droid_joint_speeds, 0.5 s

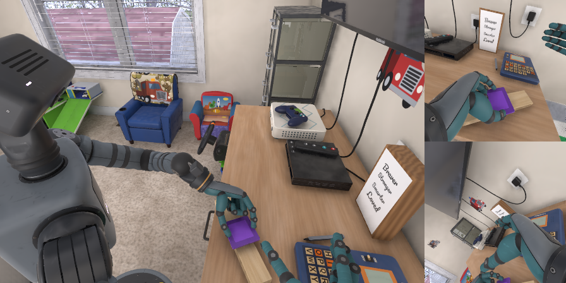R joints -11 39 63 115 -75 64 -130, 372 -372 205, 54 84 0, 84 -54 7, 96, tips 15 -12 123, 21 106 124, 4 106 125, -13 107 122, -28 104 102. L joints 54 2 -61 107 34 -69 83, 382 -220 51, -19 -70 -69, -96 27 -1, 36, tips 15 -12 125, 15 -82 126, 6 -45 63, -10 -42 56, -22 -42 51. Torso joints 574. Camera 153 -441 548, 45 67 -58, 82 -57 -2

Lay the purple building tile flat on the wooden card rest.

[0.00, 0.00, 0.00, 0.00, 0.00, 0.00, 0.00, 0.00, 0.000, 0.000, 0.000, 0.000, 0.000, 0.000, 0.000, 0.000, 0.000, 0.000, 0.000, 0.000, 0.000, 0.000, 0.000, -0.05, 0.04, -0.01, 0.02, -0.02, 0.04, -0.01, 0.78, 0.000, 0.000, 0.000, 0.000, 0.000, 0.000, 0.000, 0.000, 0.000, 0.000, 0.000, 0.000, 0.000, 0.000, 0.000, 0.000]
